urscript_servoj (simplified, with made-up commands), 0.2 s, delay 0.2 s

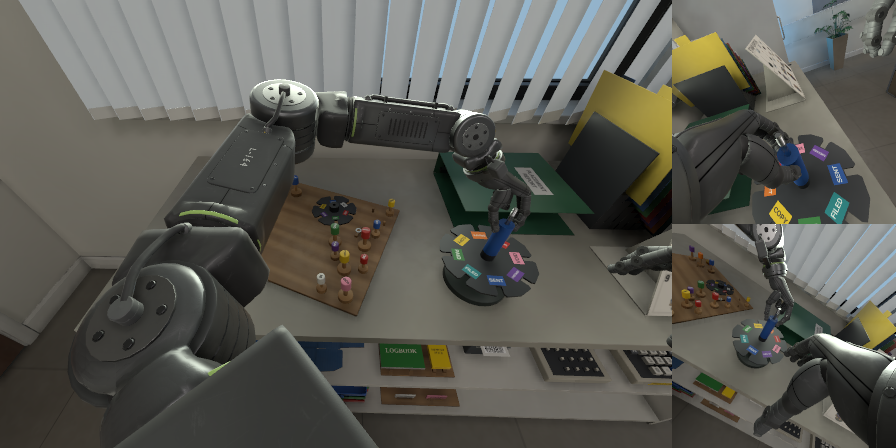R joints -52 144 54 105 120 -35 13, 508 -53 247, -13 12 -98, 71 70 0, 81, tips 13 -10 103, 18 89 104, 3 90 105, -11 90 102, -24 88 86. L joints 100 45 -105 85 114 -43 9, 596 135 177, -19 -32 -93, -87 49 1, 22, tips 13 -20 104, 20 -55 106, 5 -55 105, -8 -36 47, -18 -35 43. Torso joints 641. Base. Head 49 45. Camera 108 62 554, 46 54 -71, 76 -65 0
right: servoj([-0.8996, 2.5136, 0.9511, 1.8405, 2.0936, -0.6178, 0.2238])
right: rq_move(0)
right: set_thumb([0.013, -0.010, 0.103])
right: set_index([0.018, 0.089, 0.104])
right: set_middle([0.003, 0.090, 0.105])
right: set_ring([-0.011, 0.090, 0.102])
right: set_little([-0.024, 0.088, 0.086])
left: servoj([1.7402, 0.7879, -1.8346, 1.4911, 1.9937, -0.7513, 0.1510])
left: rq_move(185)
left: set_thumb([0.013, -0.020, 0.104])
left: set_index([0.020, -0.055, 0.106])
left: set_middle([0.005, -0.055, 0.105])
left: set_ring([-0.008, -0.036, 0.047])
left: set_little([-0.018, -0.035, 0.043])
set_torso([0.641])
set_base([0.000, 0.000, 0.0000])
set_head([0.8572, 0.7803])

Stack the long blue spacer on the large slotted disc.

left: servoj([1.7564, 0.7941, -1.7872, 1.3992, 2.0454, -0.8559, 0.0471])
left: rq_move(154)
left: set_thumb([0.013, -0.014, 0.104])
left: set_index([0.020, -0.062, 0.106])
left: set_middle([0.005, -0.062, 0.105])
left: set_little([-0.018, -0.035, 0.044])
set_base([0.000, 0.000, -0.0004])
set_head([0.8553, 0.7801])
